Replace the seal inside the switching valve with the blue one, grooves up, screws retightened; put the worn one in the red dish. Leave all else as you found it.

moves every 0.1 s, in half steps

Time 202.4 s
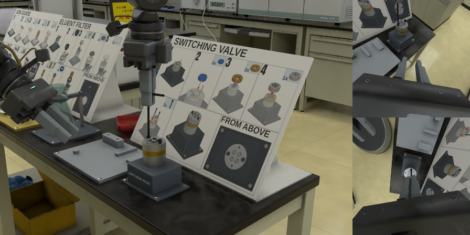C519 R487563458500600500540500592003e476463404 L450577450575565483478500402024e354547512

R500500500500592500500
R500500500500614500500
R500500500500616500500
R500500500500618500500
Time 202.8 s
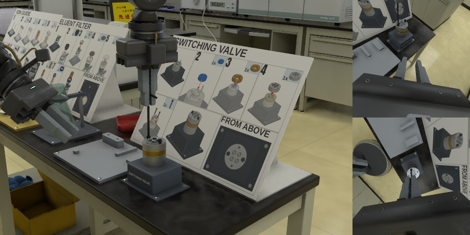C519 R487563459500600500590500543003e477468403 L450577450575565483478500402024e354547512

R500500500500618500500
R500500500502618501500
R500500500501618498500e509518494
R500500500500618500500e501506498
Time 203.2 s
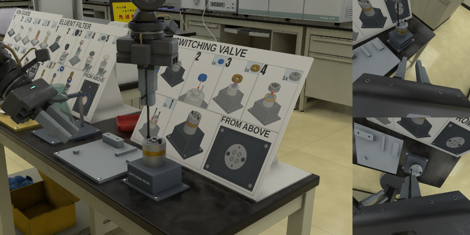C519 R487563458500600500592500461003e479473401 L450577450575565483478500402024e354547512

R500500500500616500500e500496500
R500500500500616500500
R500500500498618499500e500500503
R500500500500618500500e500496500
